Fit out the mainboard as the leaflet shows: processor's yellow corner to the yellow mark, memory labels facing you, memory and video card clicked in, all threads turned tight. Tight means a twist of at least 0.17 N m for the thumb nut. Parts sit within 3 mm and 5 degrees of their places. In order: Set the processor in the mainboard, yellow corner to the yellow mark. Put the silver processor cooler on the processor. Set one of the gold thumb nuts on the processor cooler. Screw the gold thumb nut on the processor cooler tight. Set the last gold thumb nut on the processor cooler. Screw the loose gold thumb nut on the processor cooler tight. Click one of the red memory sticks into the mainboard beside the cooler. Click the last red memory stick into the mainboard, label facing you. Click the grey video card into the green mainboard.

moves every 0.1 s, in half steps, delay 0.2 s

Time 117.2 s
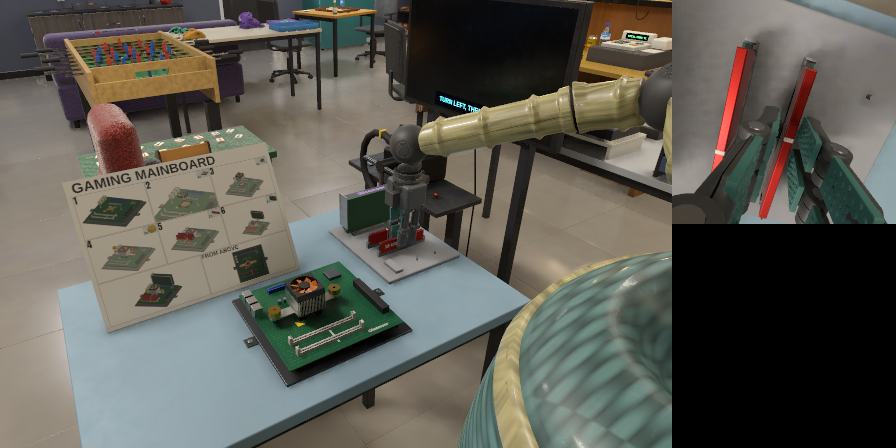C529 R541651504499600500551500414018e641555448

hold
R499500498
hold
hold
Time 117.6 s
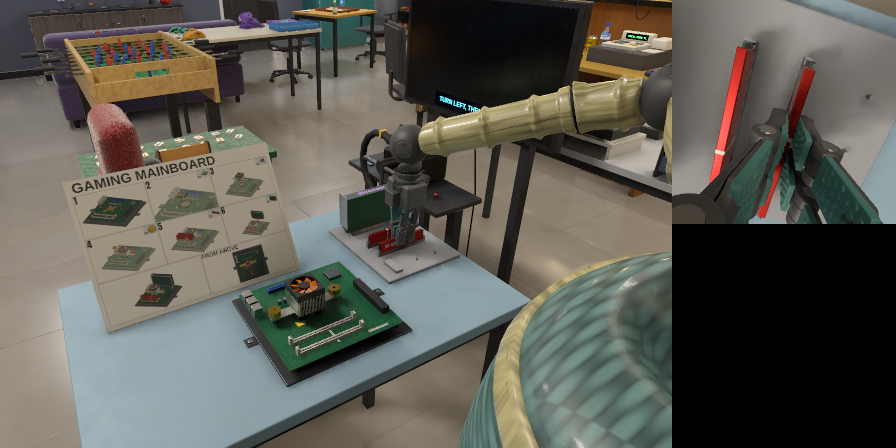C529 R541651504498600500551500414006e641555448

hold
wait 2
R499480498
R499460496501500502500
R499448474507500503500
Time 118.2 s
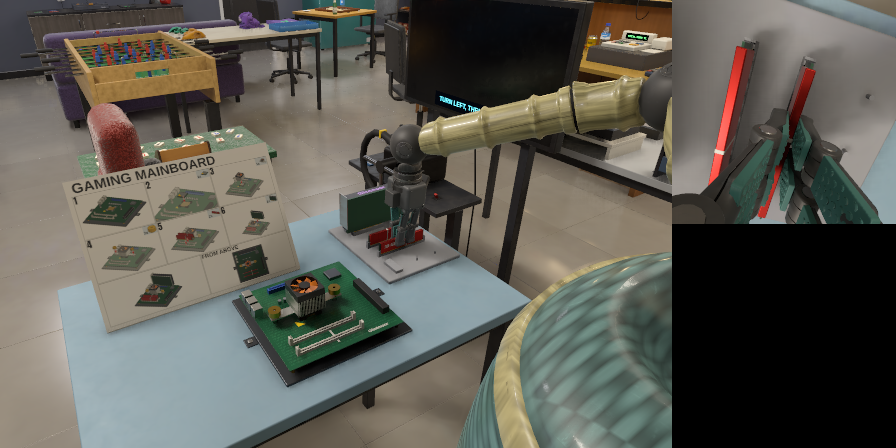C529 R541651504499600500551500414006e641555448

R499448447512500504500
R498458423520500508500e554476472
R491470411527500510500e560482470
R486478407532500511500e554484472
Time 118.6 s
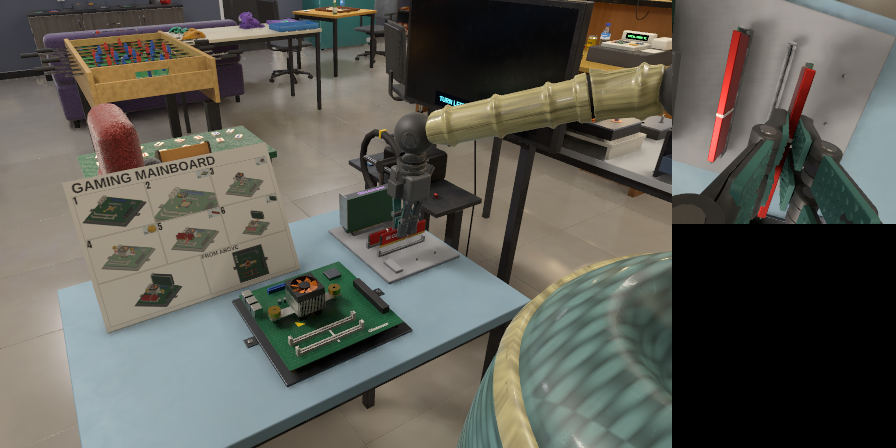C529 R541641496496600507551508414006e646549445

R481482406532500514500e544486476
R476484402528500515500e527490483
R470486401522500514500e511492492
R464490400511500512500
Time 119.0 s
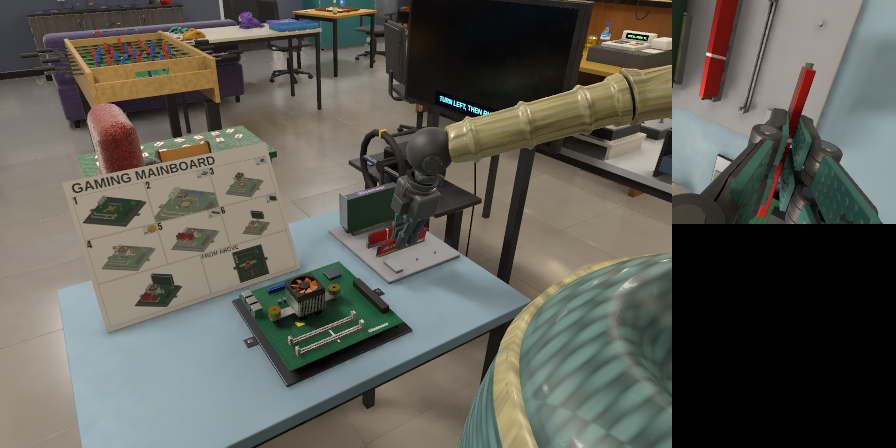C529 R538637477487595529549532419006e657546439

R458492402500498507500
R452494404493498505500
R446496406488498501500e444480517
R440498410479498495500e424478521
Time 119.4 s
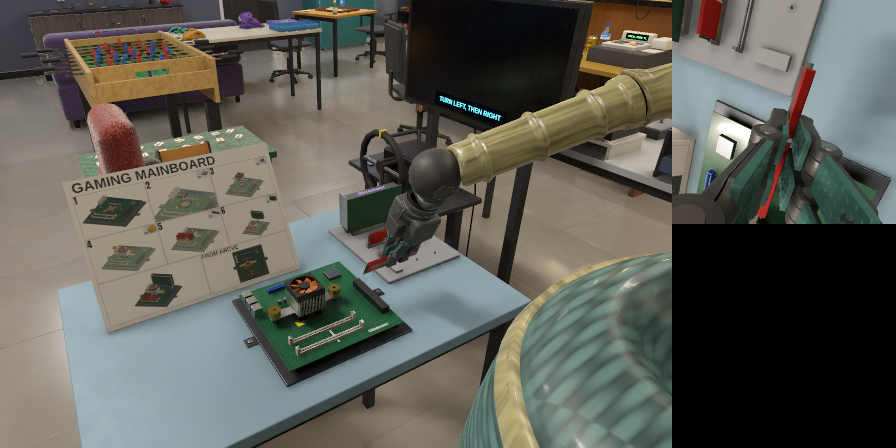C529 R529634453479591535547541422006e653541439

R434500419470498489500e407474521
R426502430467498484500e391476522
R422506437467500481500e381486522
R414510450471500479500e371494522
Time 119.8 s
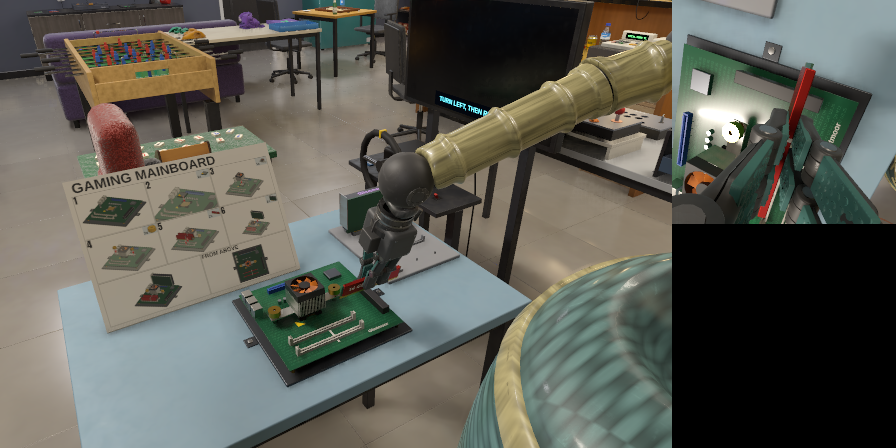C529 R515634435486597518550523416006e634536444

R414518465475500481500e373506518
R429524482484500487500e400514514
R454528493491500494500
R480522499
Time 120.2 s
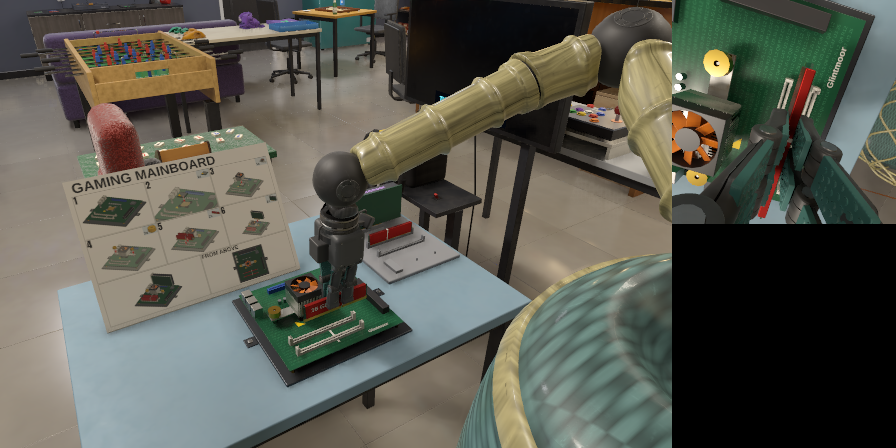C529 R498638427499600501551501414006e609536448

R494512502
R498508501
R500506500
hold
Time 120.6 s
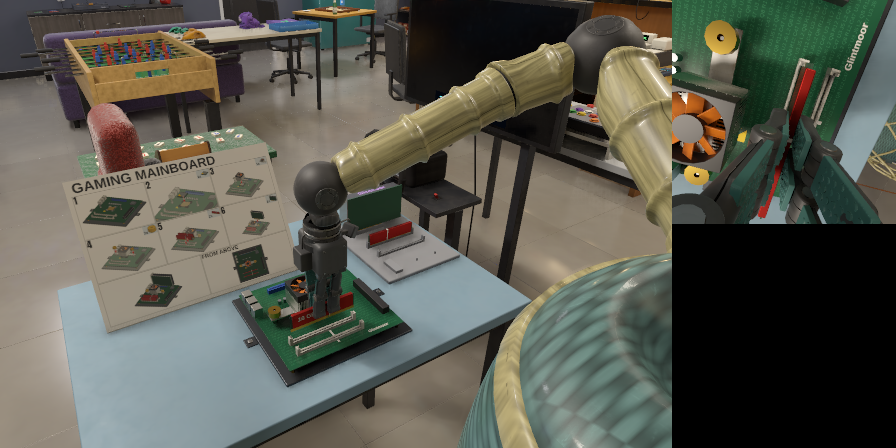C529 R496641427499600499551500414006e605538448

hold
hold
hold
R499502498
R499506498
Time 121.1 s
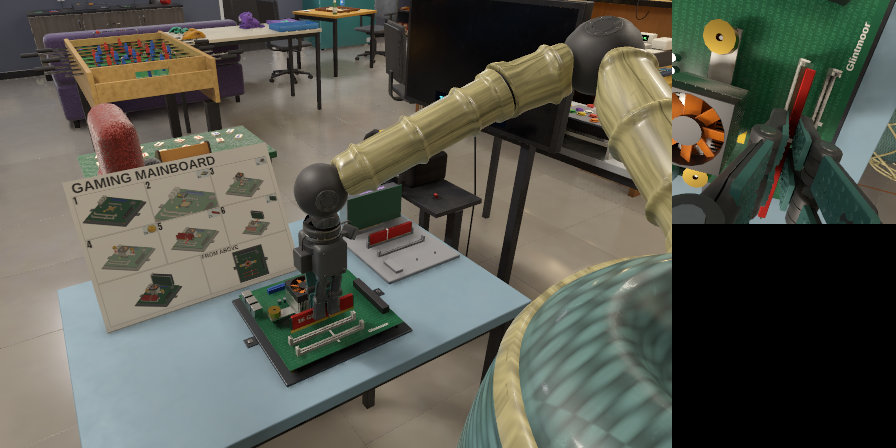C529 R496642427499600499551500414006e605538449

R499510498502498499500
R500510500
R500510500
R500510500
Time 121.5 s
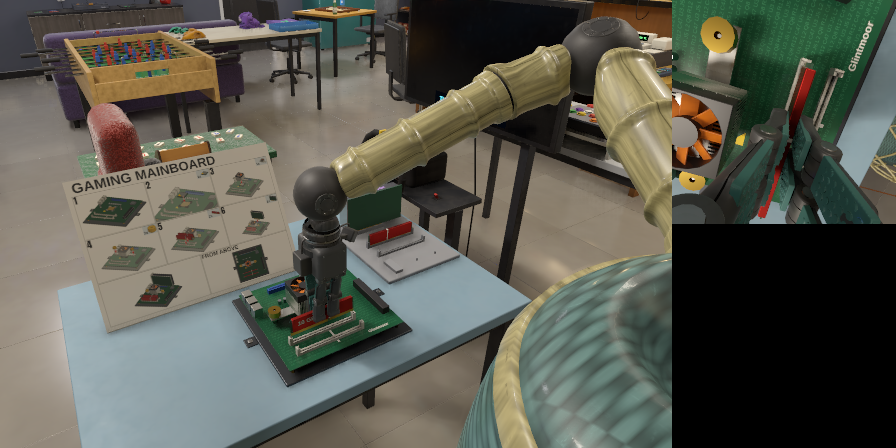C529 R496644427500600500552500414006e604538449

R499512498
R500514500e501512504
R500516500
R501514502
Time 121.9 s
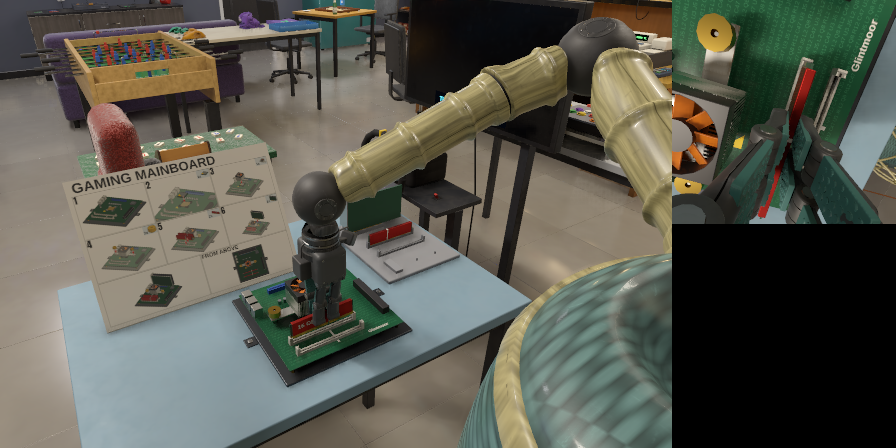C529 R495645427500600501551500414006e603539449

R500514500500500500500
R500516500
R500518500
R500522500
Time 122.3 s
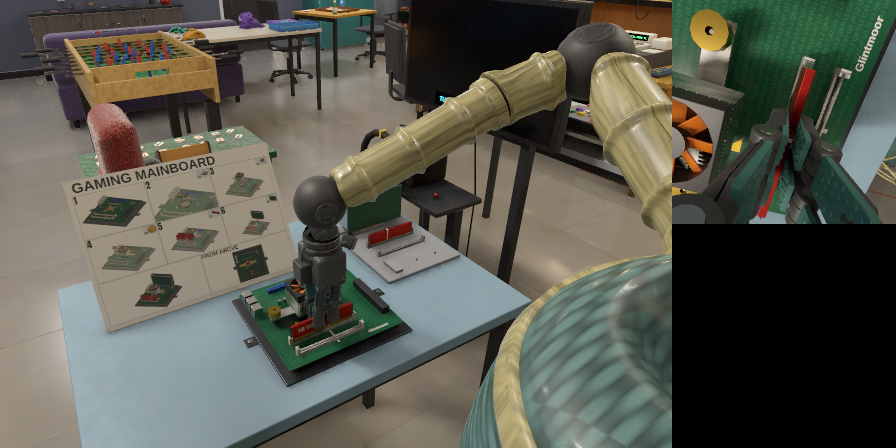C529 R496647427500600500551500414006e603540449

R500526500
R500528500
R500528500
R500532500
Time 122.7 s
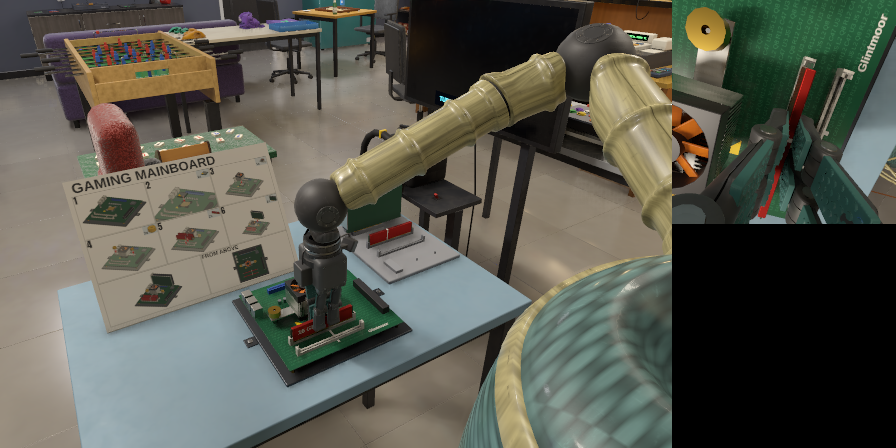C529 R496648427499600500551501414006e603541450

R500536500
R500542500e489522508
R498502501499500498500e497500500
hold
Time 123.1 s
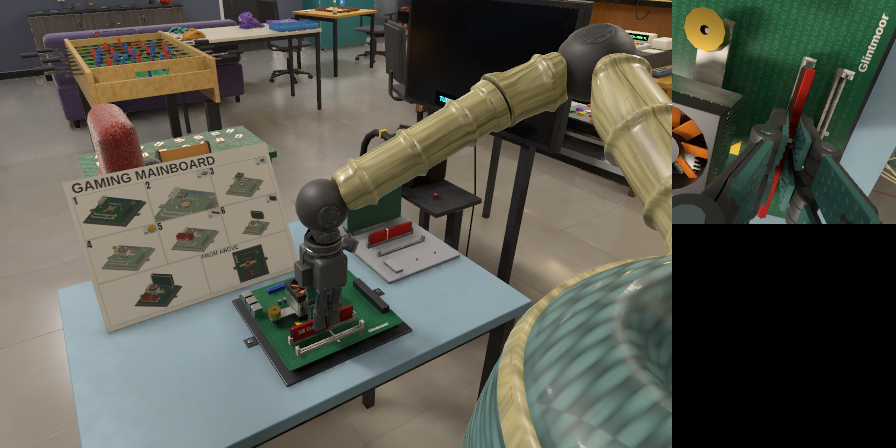C529 R496648427499600500551501414006e603541450

hold
hold
hold
hold
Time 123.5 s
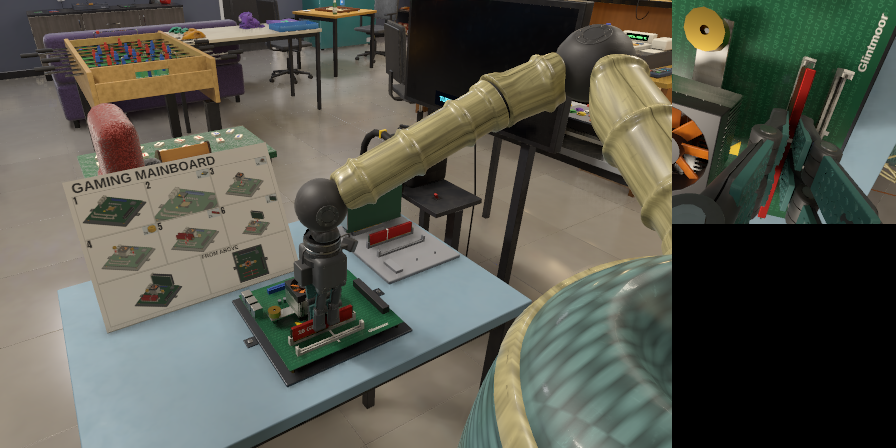C529 R496648427499600499551500414006e603541450

R500500500
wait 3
R498500501500500500510
hold
hold
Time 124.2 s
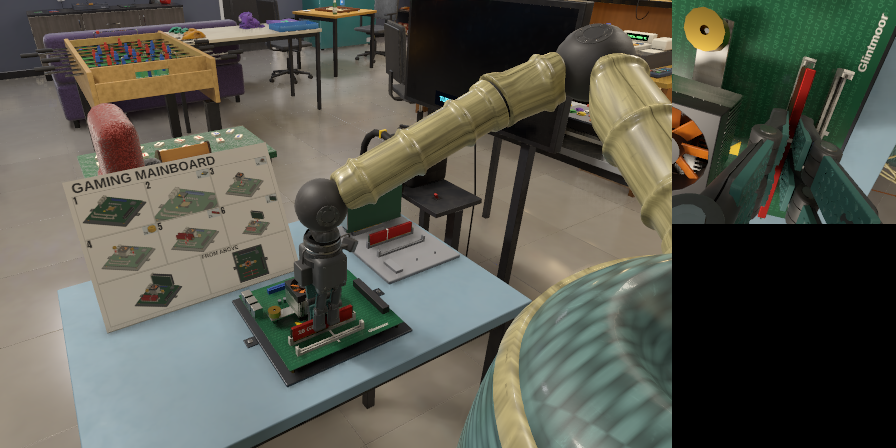C529 R496648427499600499551500414006e603541450

hold
R500494497
R502478499502500499500
R504458502503504500500
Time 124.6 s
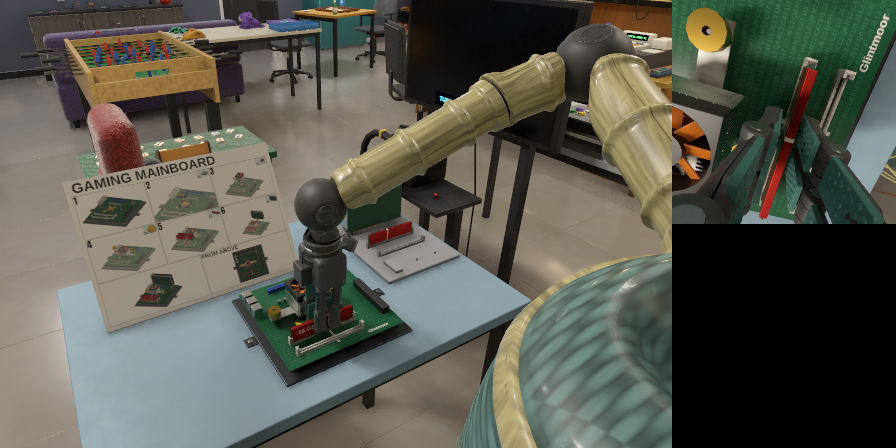C529 R495648428499600499551500414016e603541450

R511440509505514504500e534468486
R523434523509530509500e555466484
R537440542511550516500e577466481
R545454557515566521500e586470479
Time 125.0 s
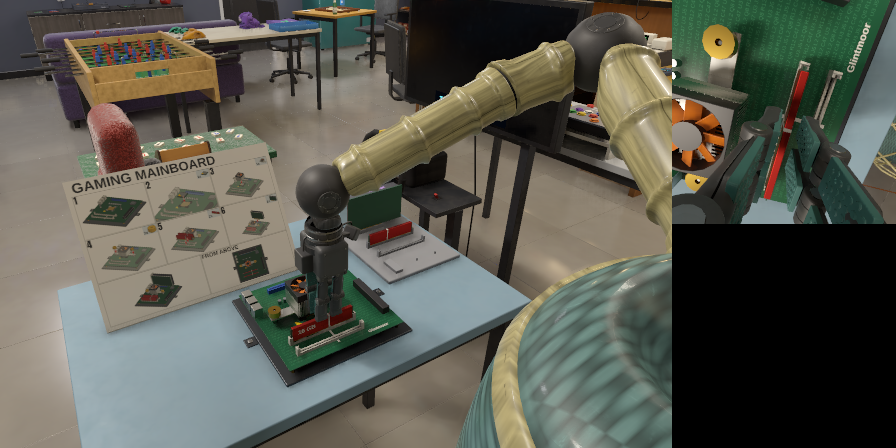C529 R497640428498600501547502412016e607536448

R544468562514570524500e583480479
R540478565514570527504e575490482
R539486566512570528500e570500485
R536488565511570529509e562506488
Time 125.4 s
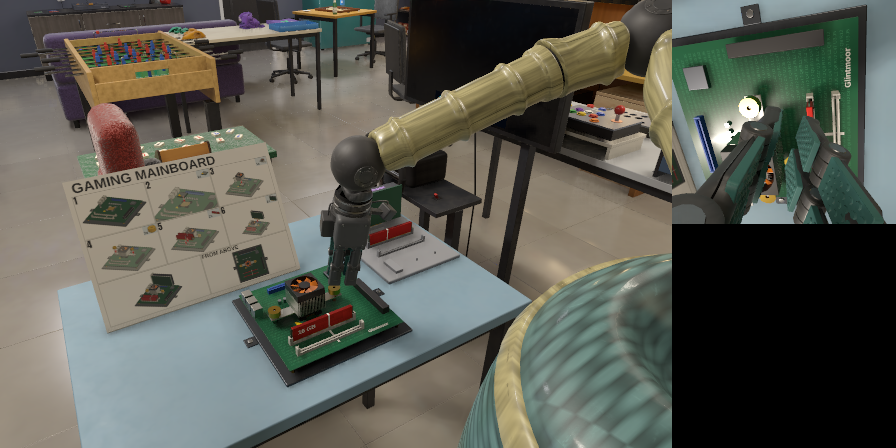C529 R506630441485598516498516401016e628530442

R533492565505570528500e553514492
R531494566501572529505e550518494
R531496566494572526500e542522497
R531498566490572524504e533522499
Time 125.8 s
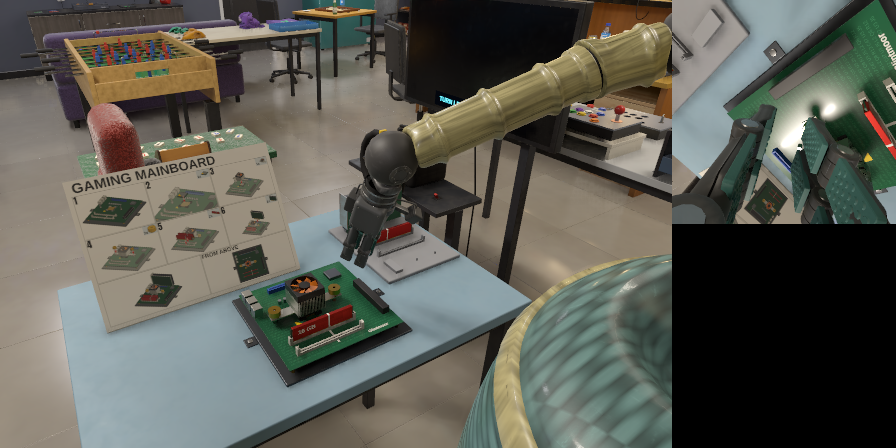C529 R513627454478593530451516414025e638531441

R529502565487570524500e527522501
R527502567487570524504e523522501
R527504567484572523500e518522502
R525506568482572520500e512520504
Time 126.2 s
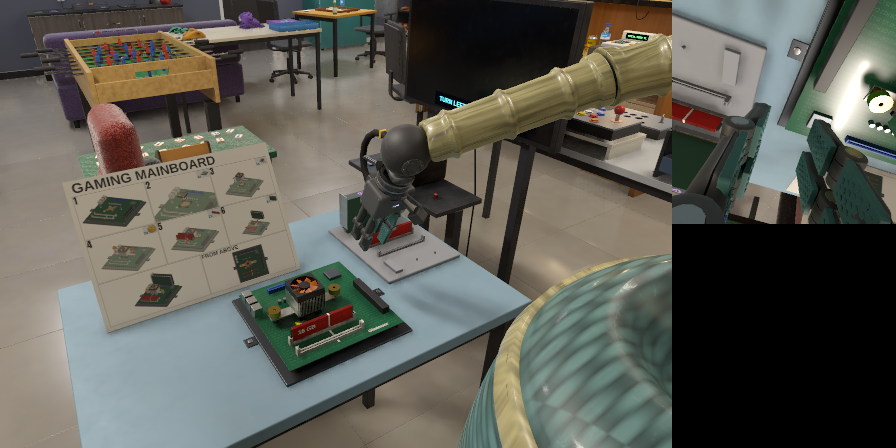C529 R520627468479591535413499451035e646536440

R525508568477570516500e500518507
R523508567472568512500e494514509
R521510566470568509500e479512512
R520514567468568503500e470514516
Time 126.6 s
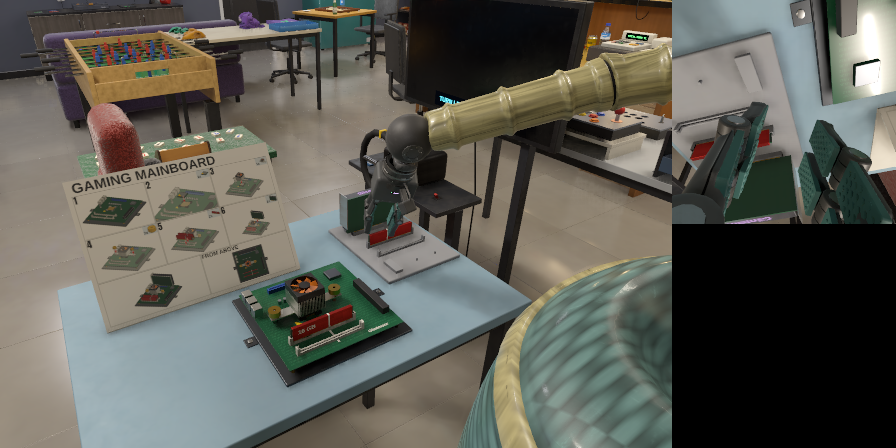C529 R527629484484594531402480510039e648541442

R519516569467570499500e458514520
R519522572469568497500e452516522
R517528573472566495500e443518523
R515534567477558494500e443522523
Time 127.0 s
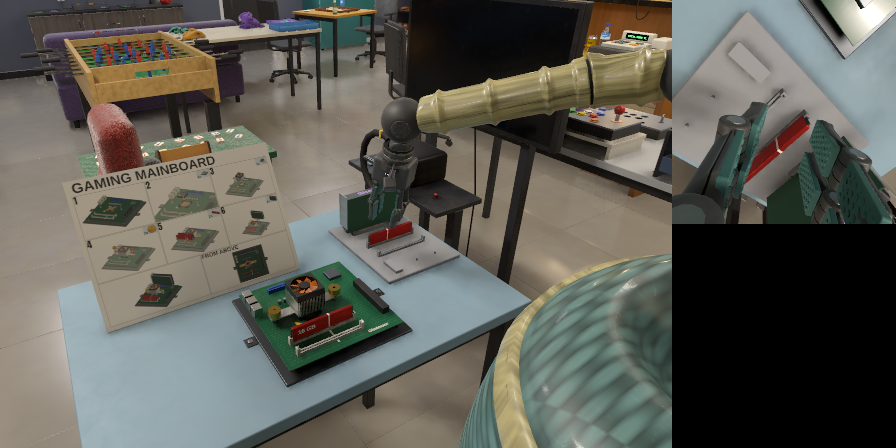C529 R531632499494599513422487561039e640545446

R508536546485536496500e459526519
R503532525493516497500
R501516509
hold
